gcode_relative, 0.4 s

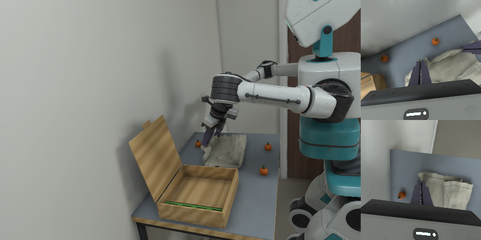R 535 -136 38, 35 2 -94, -94 -5 -35, 3. L 536 51 78, 45 -12 -88, -25 -97 0, 4. Base. Camera 120 1075 609, 43 -83 -34, -90 -41 -14

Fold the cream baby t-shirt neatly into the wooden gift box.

T1 G91 G1 X-7.2 Y-0.4 Z1.5 A0.4 B-6.5 C0.0 S0.1
T2 G91 G1 X-23.1 Y-1.6 Z-1.0 A-0.9 B-3.8 C5.7 S5.7
